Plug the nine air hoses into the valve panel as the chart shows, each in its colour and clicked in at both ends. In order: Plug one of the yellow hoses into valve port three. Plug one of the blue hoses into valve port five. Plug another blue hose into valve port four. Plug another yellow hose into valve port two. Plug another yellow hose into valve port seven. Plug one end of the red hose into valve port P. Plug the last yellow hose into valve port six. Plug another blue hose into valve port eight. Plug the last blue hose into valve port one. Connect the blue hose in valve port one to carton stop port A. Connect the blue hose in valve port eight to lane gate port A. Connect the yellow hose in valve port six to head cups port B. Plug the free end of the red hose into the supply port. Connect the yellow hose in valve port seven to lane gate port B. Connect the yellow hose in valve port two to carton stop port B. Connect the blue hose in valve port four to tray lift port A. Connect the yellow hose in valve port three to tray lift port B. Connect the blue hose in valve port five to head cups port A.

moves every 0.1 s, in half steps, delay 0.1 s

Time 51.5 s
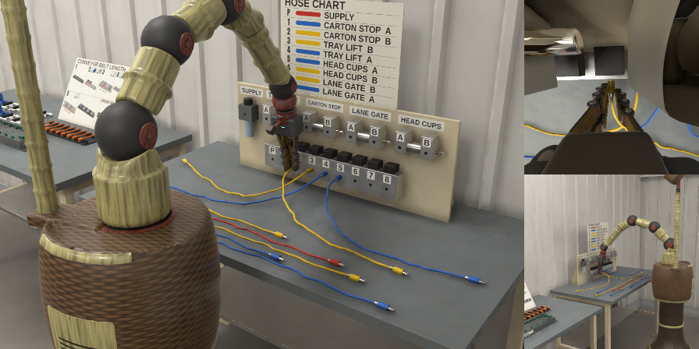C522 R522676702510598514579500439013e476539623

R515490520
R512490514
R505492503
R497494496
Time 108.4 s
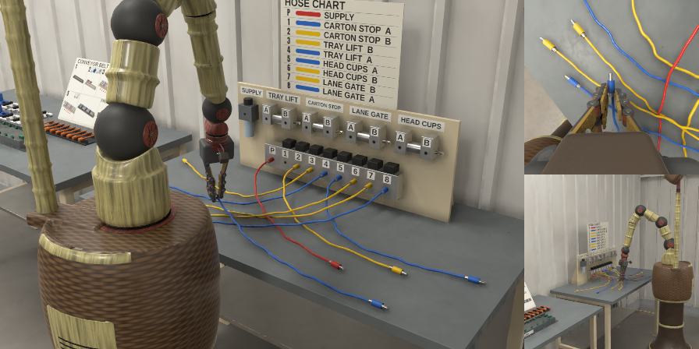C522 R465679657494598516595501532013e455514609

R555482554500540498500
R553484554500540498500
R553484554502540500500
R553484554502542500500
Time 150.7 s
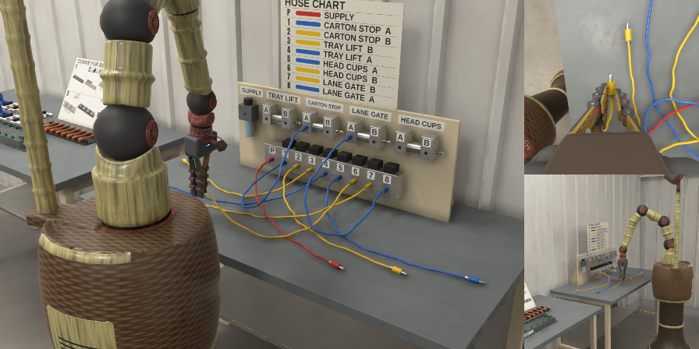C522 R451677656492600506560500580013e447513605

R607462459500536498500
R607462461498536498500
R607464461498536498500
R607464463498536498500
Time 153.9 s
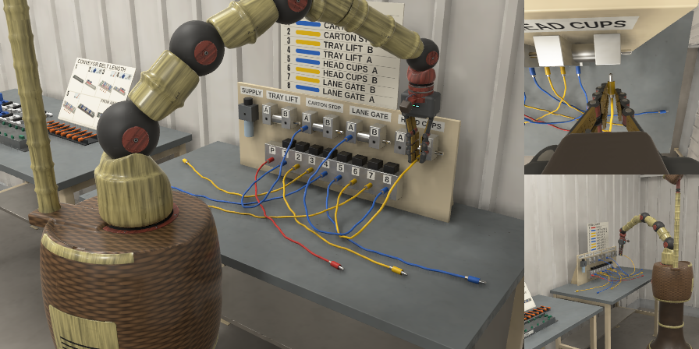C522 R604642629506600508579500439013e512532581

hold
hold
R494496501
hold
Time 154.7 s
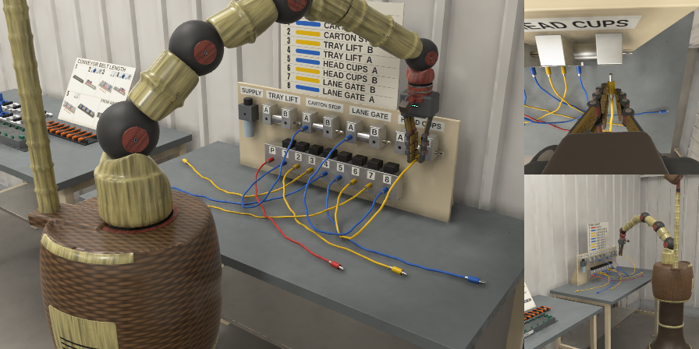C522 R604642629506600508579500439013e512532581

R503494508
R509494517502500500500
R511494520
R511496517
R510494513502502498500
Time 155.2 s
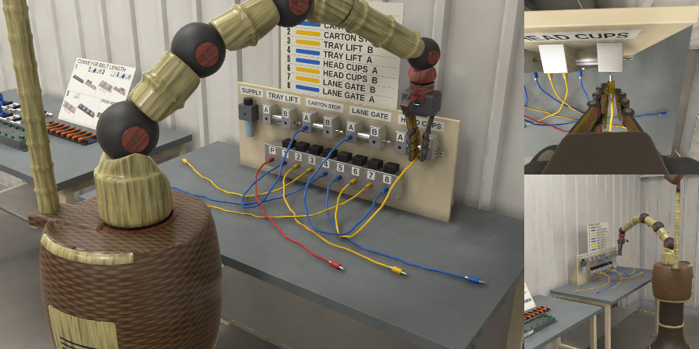C522 R606642632506600508579501439013e513534582

R508494513
R511488517
R513488518
R513488516
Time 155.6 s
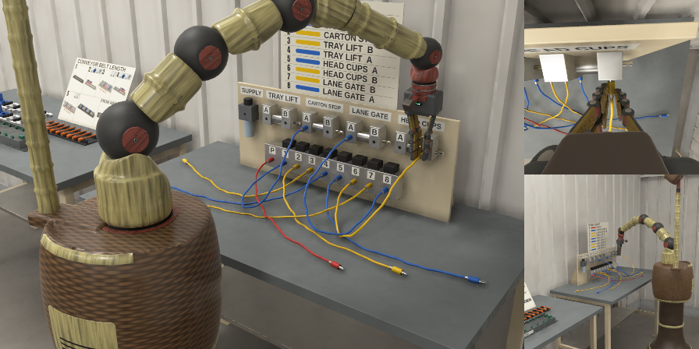C522 R607642634505600508579501438013e515537584

R513488518
hold
hold
R502492502
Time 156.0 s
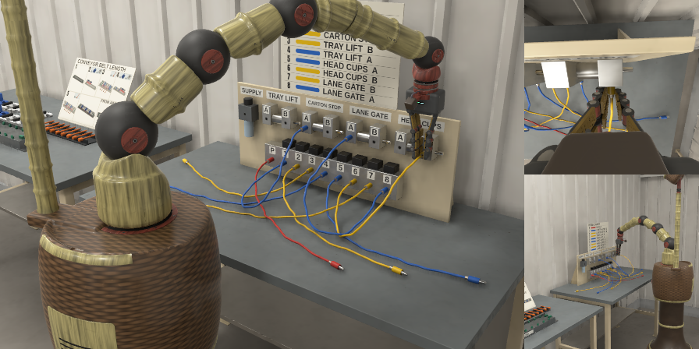C522 R609642636505600508579501439013e516540585

R495494497
R495494495
hold
hold
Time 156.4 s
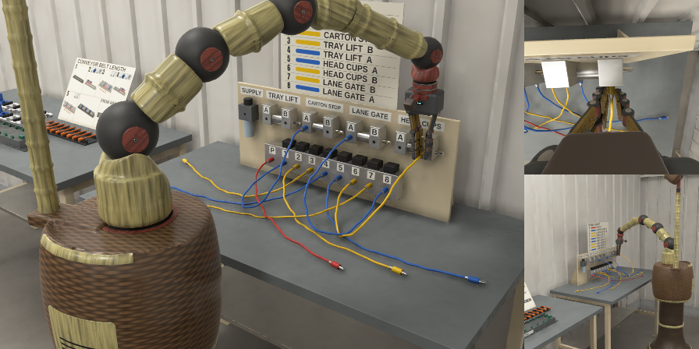C522 R609642636506599509579500438013e515538585

R495492497500500500512
hold
hold
hold
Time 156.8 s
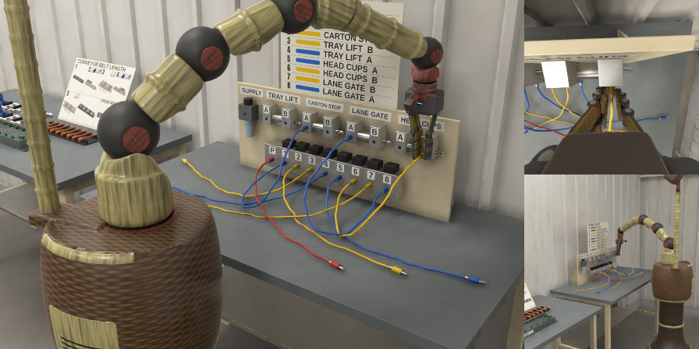C522 R609642636506599508579500439013e515538584

hold
hold
hold
hold
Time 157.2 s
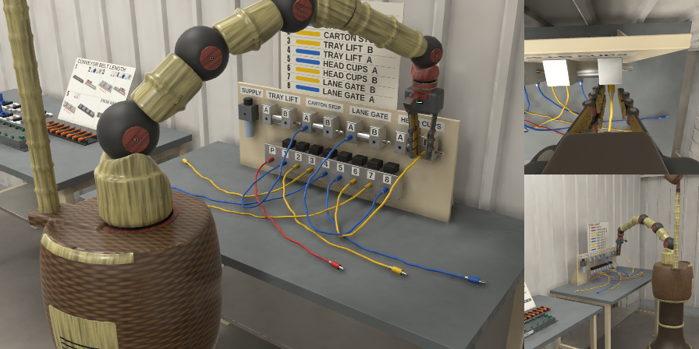C522 R608641635506599509579500438025e515537584

R493488493
R483472480
R465458461500504500500
R444460440500510500500
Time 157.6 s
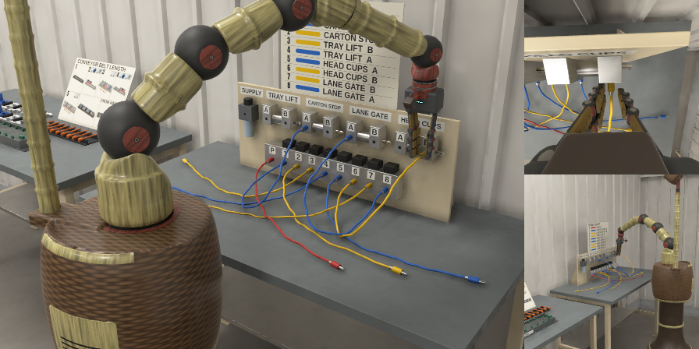C522 R608640634506599509579500438025e514535583

R435472433500522500500
R438488439500532500500
R445502450498538500500
R449514458498540502500
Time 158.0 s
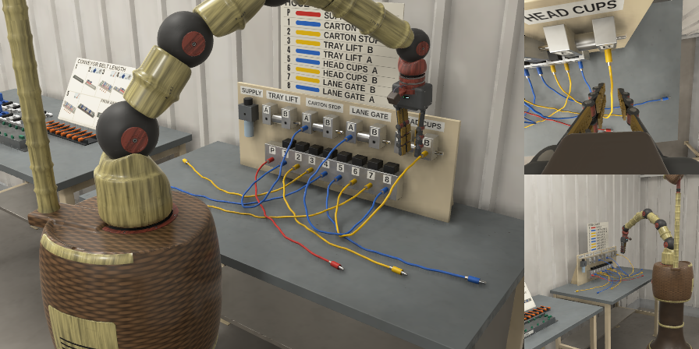C522 R596634622508599508570500428025e504521576

R449516460498542502500
R446516456500542502500
R446514456500542500500
R446518456500542500500
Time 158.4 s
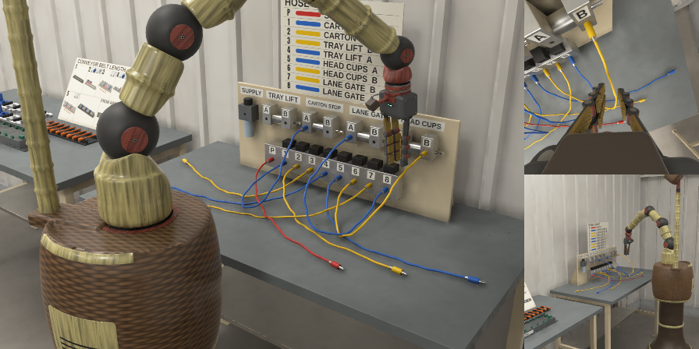C522 R587638614509599505547500411025e498515572

R449524460498542500500
R454530463498540502500
R454534465498540502500
R454534463500542502500
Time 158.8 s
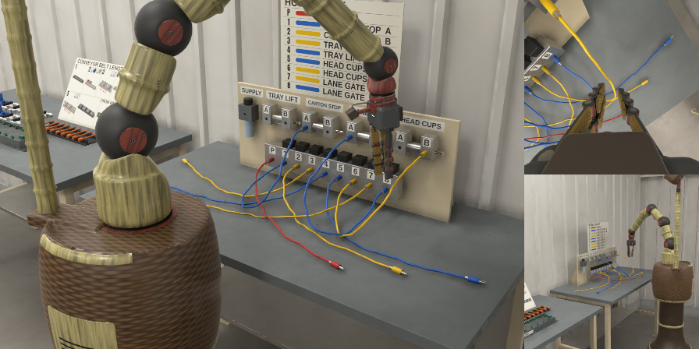C522 R577643606510599502519500402025e494511570

R452534463500542500500
R454532463500542500500
R454536465500540500500
R458540466500540500500
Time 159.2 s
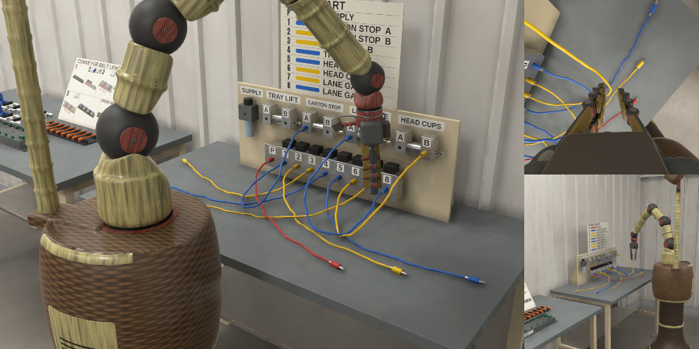C522 R568651599510600499490500401025e491510568

R458544466500542502500
R458544468498542502500
R458542466498540500500
R458542468500540500500
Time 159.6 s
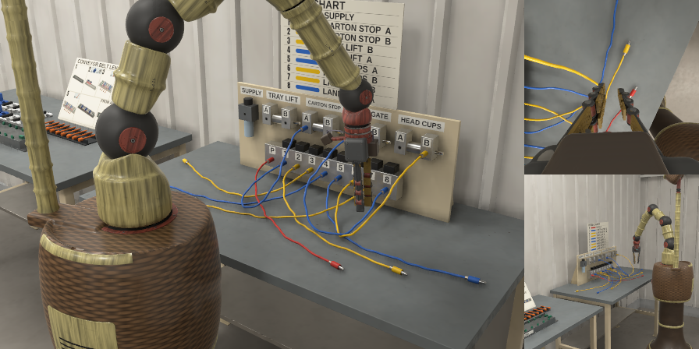C522 R560660592508600497462500408025e492512567

R456542468500542500500
R458542468500542500500
R458544468500540500500
R458544468500536500500
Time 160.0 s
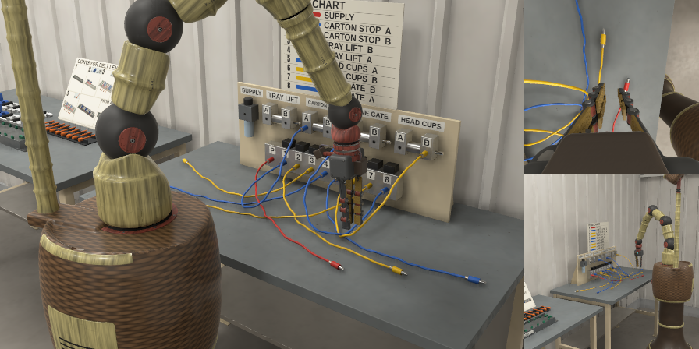C522 R553670586507600494437500422025e493514567

R461540470500528500500
R468532475500516500500
R477520483
R489508492
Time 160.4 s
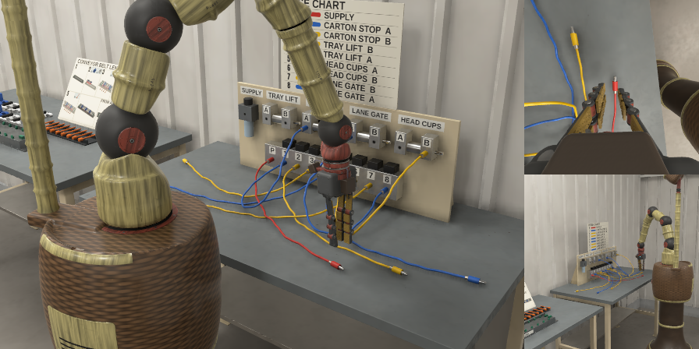C522 R545678580505600493423499436025e495518566

hold
hold
R498496500
R498498500
R494506503
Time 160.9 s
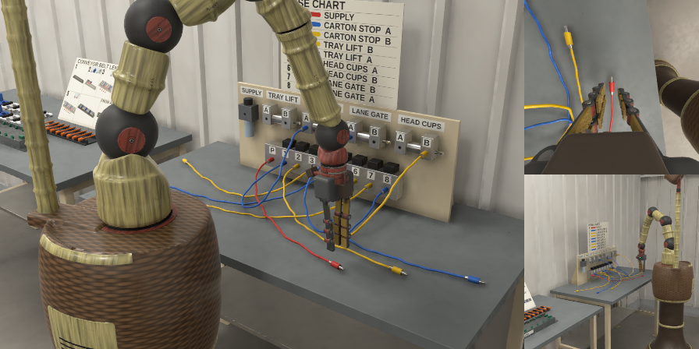C522 R544680579505600493423499436025e495518566

R489518506
R485532510
R485542510500502498500
R489546506
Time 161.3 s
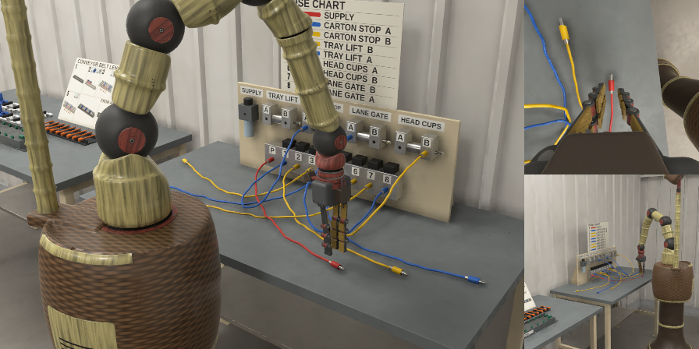C522 R543685581505600493423499436025e497521568

R492544501502502500500
R498530500
R496520499
R498508498
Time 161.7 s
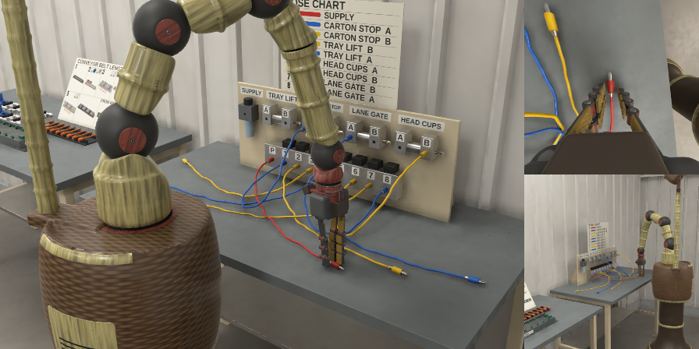C522 R542693581505600493422500437025e501527570

hold
hold
R496500499498500500475
hold
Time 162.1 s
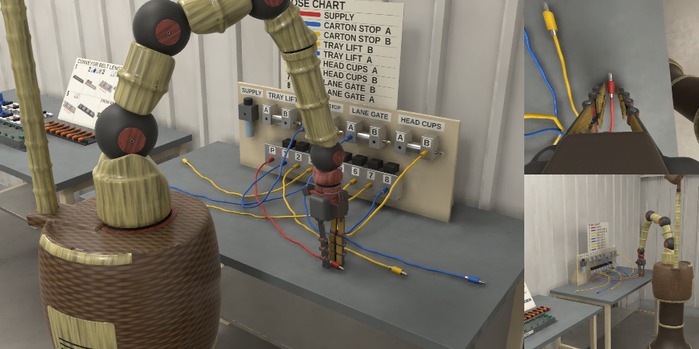C522 R542694581505600494422500437025e501528570

hold
hold
hold
hold
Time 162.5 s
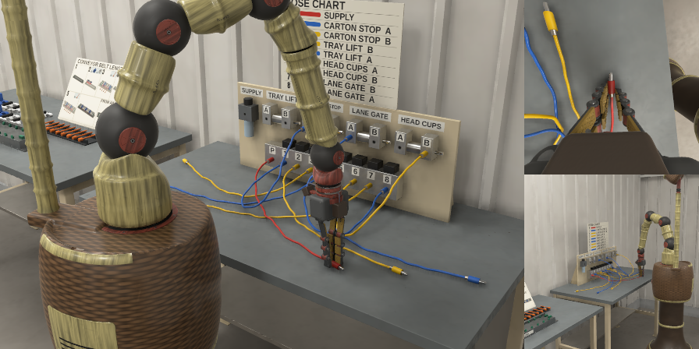C522 R542694581506600493422500438014e501528570

R496500499
hold
R496496499
R494478501
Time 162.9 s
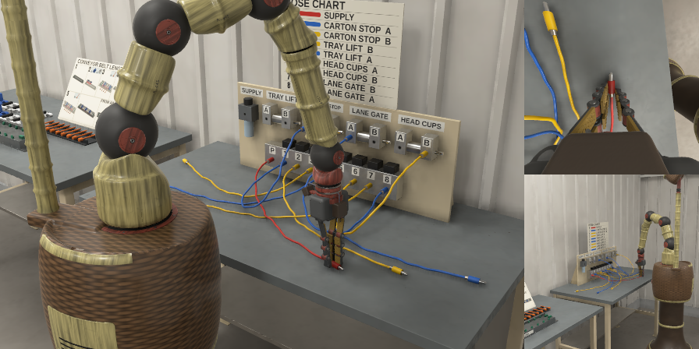C522 R542694581505600493422500438013e501528571

R489454510500498500500
R477434536500490500500
R457430560500482500500
R444438582500474500500
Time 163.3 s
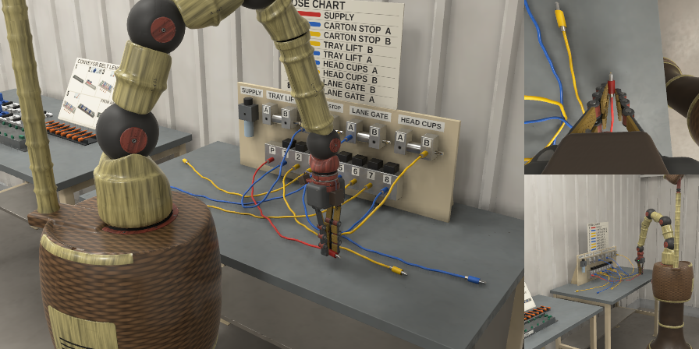C522 R539685586506600493425500434013e496523571

R440448593500466500500
R438454595500462502500
R438456595502462502500
R436456593502462502500
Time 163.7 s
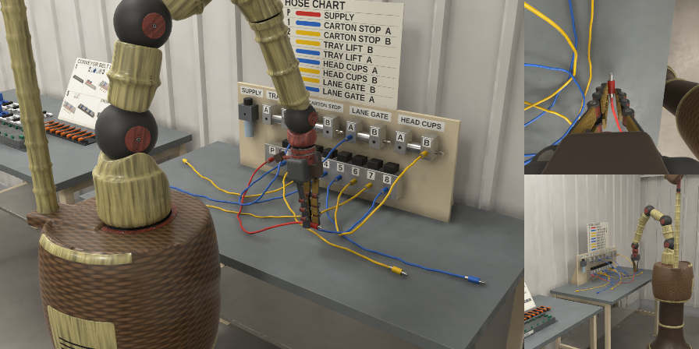C522 R527675604508599494442500419013e483515578

R436454593502462502500
R434454596500460502500
R434454596500460502500
R436454595500462502500
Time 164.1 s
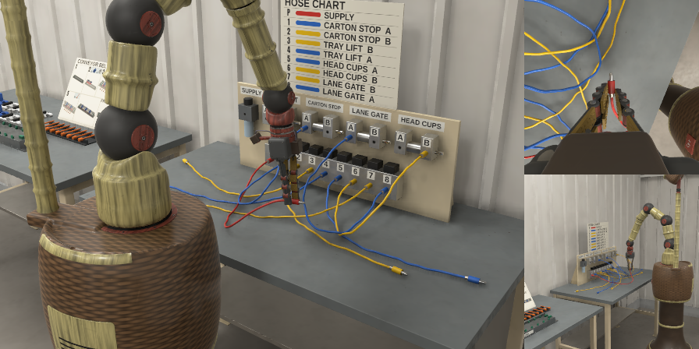C522 R515667623510599496465499406013e472509584

R438454595502462502500
R438456595502462502500
R438456597500462502500
R438456597500462502500
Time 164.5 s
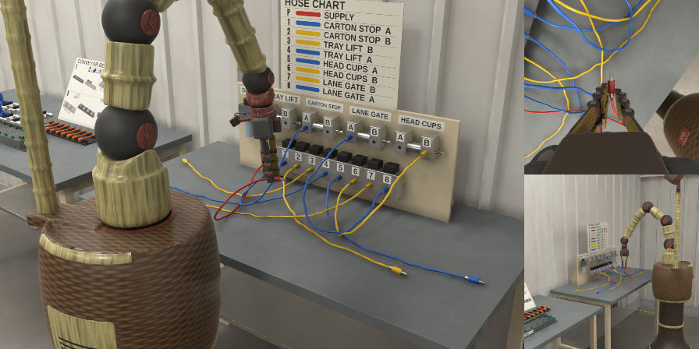C522 R502658642510599499491500400013e462506589

R438458597500462502500
R439462599502460502500
R439464599502460502500
R439468599502462502500
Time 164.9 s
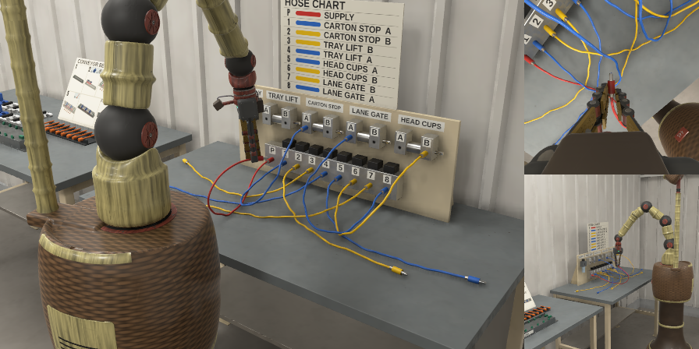C522 R490650662510599501518499402013e454505594

R439470601500462502500
R441470602500462502500
R443472602502462502500
R446478604502462502500
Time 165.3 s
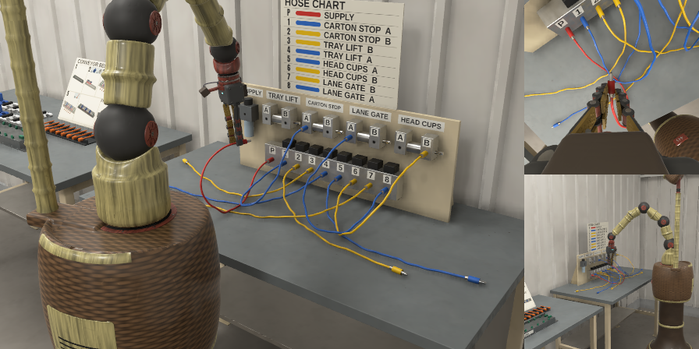C522 R478645682509600503543498410013e449507602

R448486604502462502500
R454490609502460502500
R461492610502462502500
R479492613502464500500
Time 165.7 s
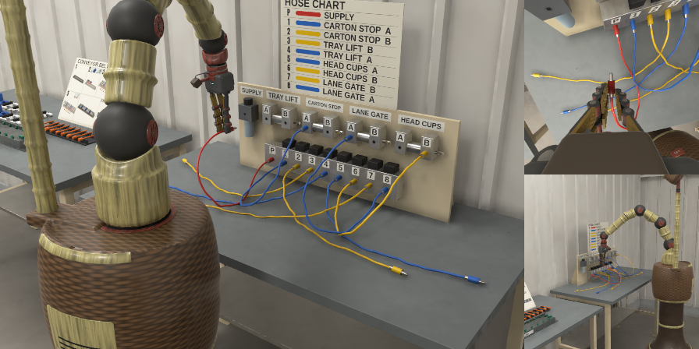C522 R467642704508600505566499425013e445513613

R500494611502468500500
R526494601502478502500
R544494586504490501500
R546494560
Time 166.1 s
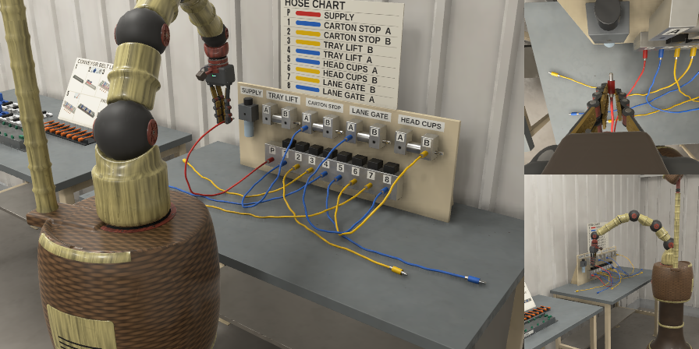C522 R468642726506600506579499438013e445526626

R534494537
R519494515
hold
hold
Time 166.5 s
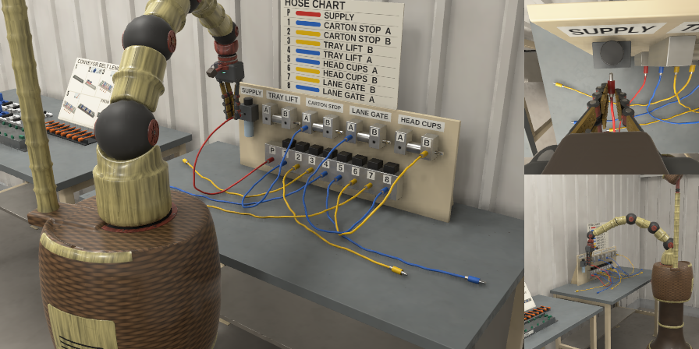C522 R474641734506600508579500438013e449533632

hold
hold
hold
Re503510518
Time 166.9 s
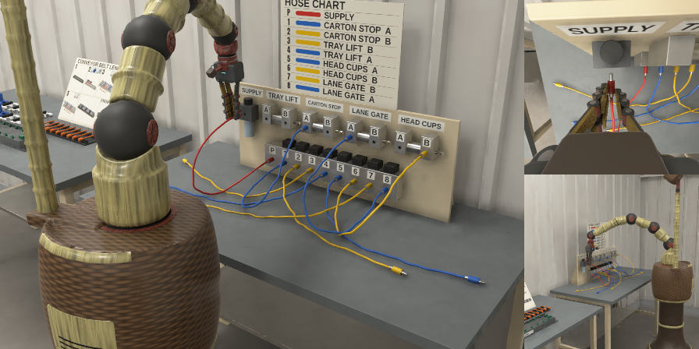C522 R473641733506600508579500438013e449533632

R503496493500498500500
R505496493
R505496493500500500500
hold
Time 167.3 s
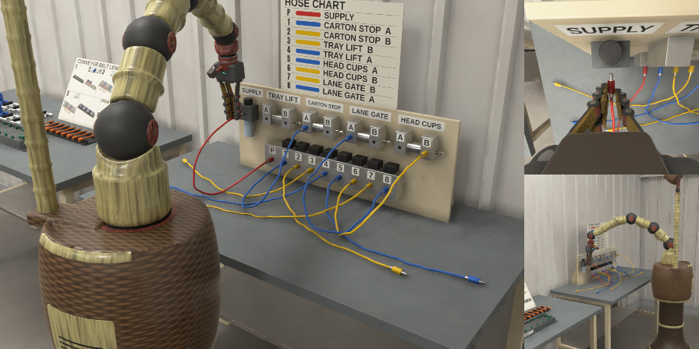C522 R474642733506600508579500439013e449532632

hold
R500496498
R504496501
R507496507
R512496510
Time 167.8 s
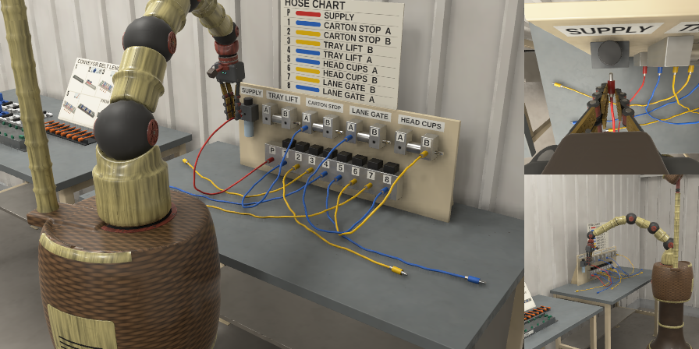C522 R474641733506600508579500439013e449532632

R514496512502500500500
R514494510
R514494510
R516490514
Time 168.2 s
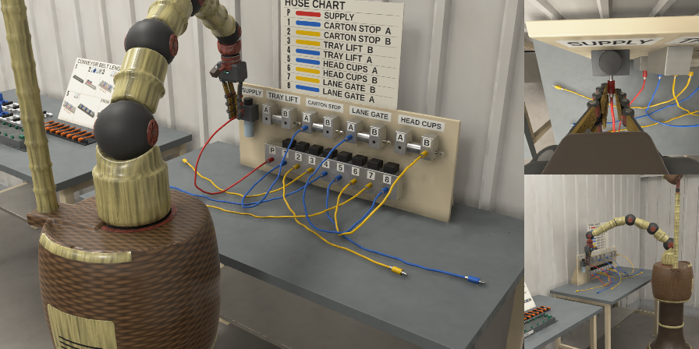C522 R476642736506600508579500439013e451535633

R519490517
R519490515
R519490517
hold
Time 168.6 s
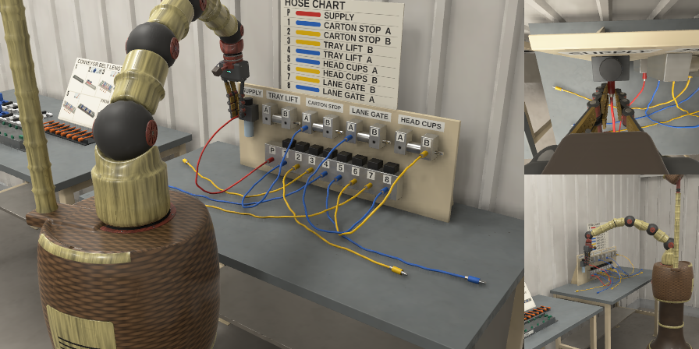C522 R477642737505600506579500439013e452539636

R511490508
R507492503
R501494496
R501494494
